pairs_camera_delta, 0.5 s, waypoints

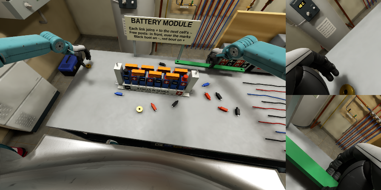R 398 -181 662, 0 51 86, 16 -85 50, 22, tips 15 28 124, 24 66 125, 6 66 125. L -354 -211 691, -1 51 86, -14 85 -51, 47, tips 15 -16 124, 24 -78 126, 7 -77 126. Base. Camera 538, 0 -51 -86

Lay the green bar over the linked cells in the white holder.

R: position x=-160 y=+3 z=-104 rotation rx=-0.4 ry=-0.2 rz=-0.5 grip=-15 thumb thumb_x=+2 thumb_y=+21 thumb_z=-7 index index_x=-1 index_y=-10 index_z=-3 middle middle_x=+0 middle_y=-11 middle_z=-4 | L: position x=+0 y=+0 z=+0 grip=-1 thumb thumb_x=+0 thumb_y=+0 thumb_z=+1 index index_x=+0 index_y=+0 index_z=+0 middle middle_x=+0 middle_y=+0 middle_z=+0 | base forward=+0 left=+0 turn_left=+0.0
